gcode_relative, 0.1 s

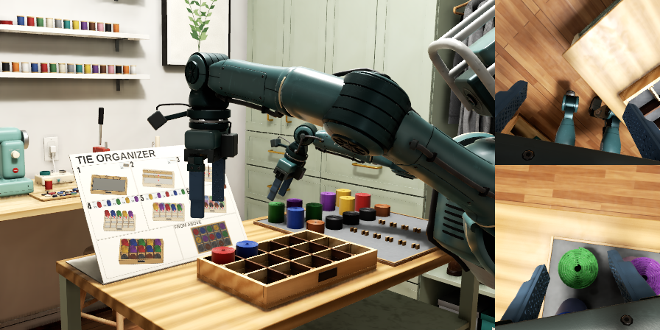R 541 -594 94, 41 -12 -91, -28 -96 0, 68. L 533 183 242, 0 0 -100, 0 -100 0, 110. Base. Camera 289 1025 443, 21 -97 -16, -98 -21 2

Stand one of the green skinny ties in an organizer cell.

T1 G91 G1 X0.0 Y1.4 Z-6.4
